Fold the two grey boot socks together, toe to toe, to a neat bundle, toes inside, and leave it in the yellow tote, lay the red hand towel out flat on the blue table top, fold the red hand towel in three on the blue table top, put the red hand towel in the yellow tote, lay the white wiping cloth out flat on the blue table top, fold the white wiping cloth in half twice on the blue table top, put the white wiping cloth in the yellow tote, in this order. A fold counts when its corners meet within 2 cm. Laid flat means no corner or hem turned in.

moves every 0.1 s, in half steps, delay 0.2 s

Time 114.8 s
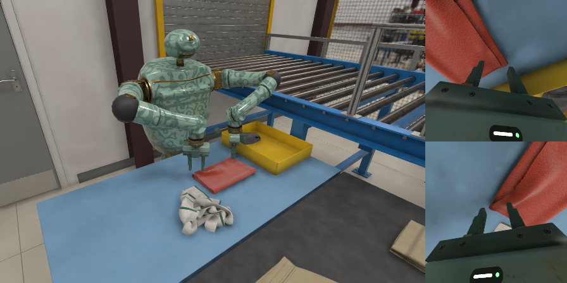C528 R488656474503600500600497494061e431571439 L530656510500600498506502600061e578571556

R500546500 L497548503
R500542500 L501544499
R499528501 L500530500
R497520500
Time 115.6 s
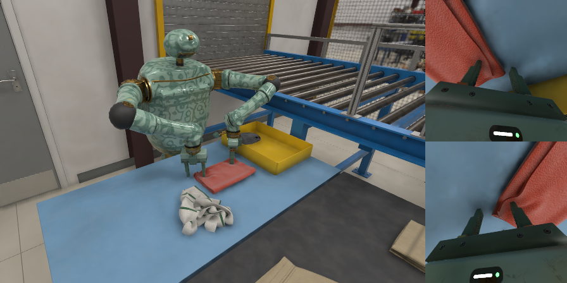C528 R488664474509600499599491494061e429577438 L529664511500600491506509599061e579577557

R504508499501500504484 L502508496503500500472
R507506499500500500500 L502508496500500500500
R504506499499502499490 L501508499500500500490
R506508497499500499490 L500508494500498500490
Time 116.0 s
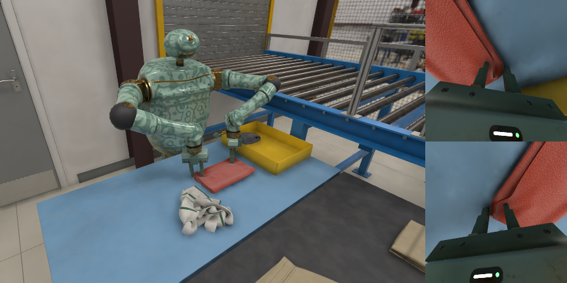C528 R490663474510600500599490494031e430577438 L529664509499599489506511599032e579577557

R504506499500500500490 L502508496500498500490
R507506499501502501490 L502506493501500499490
R507508499500502503491 L503506494503500500492
R504508499500500503492 L502508496503500500493
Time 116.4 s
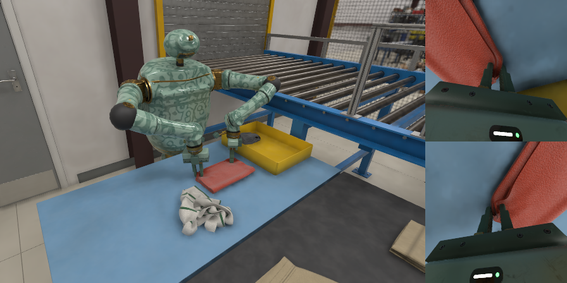C528 R491663474513599500599487494016e430578438 L529664507499599487506514599014e579577557

R499508499500500503494 L503508500501500499495
R499508499500500503495
L501508501503498500500
hold
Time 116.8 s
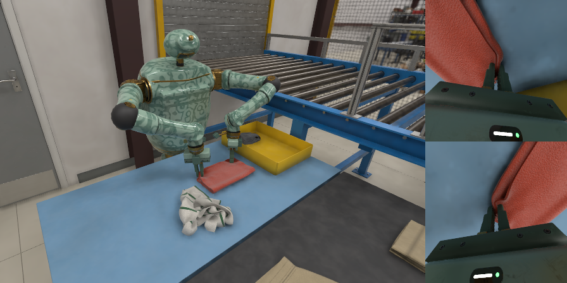C528 R493663474513599500599487494009e431578438 L529664507499599487506513599008e578577556

hold
hold
R502498493 L506496497
R509484486500500503500 L510482490504498499500
R518464475498498504500 L516462482504496499500
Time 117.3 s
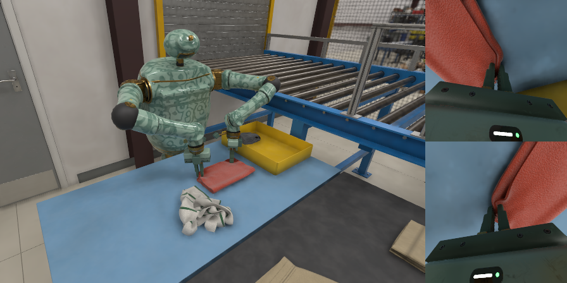C528 R493663474512599500599488494009e431578438 L529664507499599487506513599008e578577556

R525444468497498506500 L518442478503494497500
R533424462496496504500 L525422471504492496500
R541410453494494505500 L531408466506490497500
R549404447494492505500 L533402462504486496500
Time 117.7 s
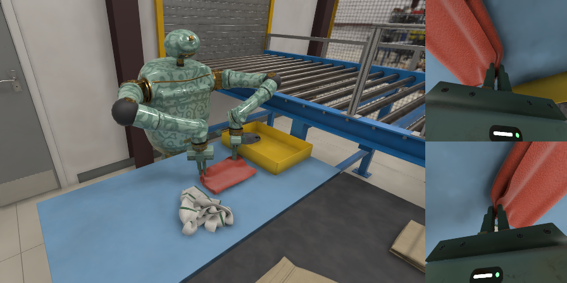C528 R496655469510600499599490495008e432572439 L532656503500599489503511599008e578571556

R556404446494490505500 L533402462503484494500
R560408444491486503500 L530404464500480494500
R566412444489482500500 L530412467495474494500
R574420442486478497500 L528420469490470493500
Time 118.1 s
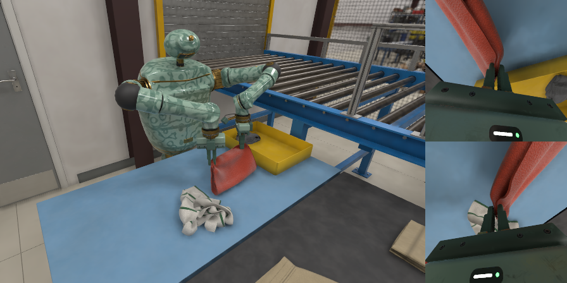C528 R509632457506600495600494503008e438557444 L540632493504600493492508599008e575556556

R582430441483476494500 L527428470488464492500
R587440441480472494500 L527438470482460492500
R593448441478470493500 L525448468478458493500
R594460446476470492500 L524458470476456495500
